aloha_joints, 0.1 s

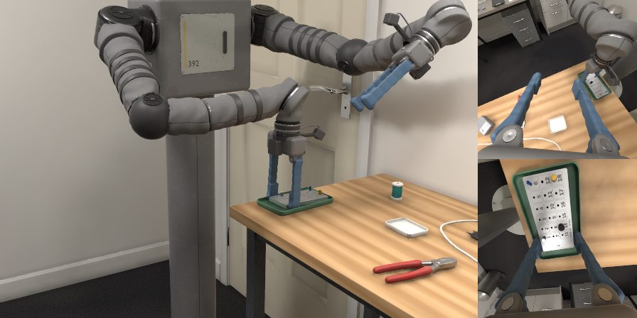R joints 63 18 -80 102 106 -121 -146, 444 -12 25, 0 -4 -100, 100 -4 0, 69. L joints 75 7 -28 44 141 -144 142, 641 37 293, -28 -70 -66, -80 55 -24, 70. Camera 1452 -921 522, -76 58 -28, 61 80 0
[1.312, 0.127, -0.482, 0.765, 2.454, -2.505, 2.471, 0.56, 1.092, 0.314, -1.404, 1.775, 1.844, -2.109, -2.548, 0.56]

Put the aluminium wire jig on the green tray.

[1.312, 0.127, -0.482, 0.765, 2.454, -2.505, 2.470, 0.56, 1.098, 0.313, -1.407, 1.779, 1.848, -2.112, -2.540, 0.68]
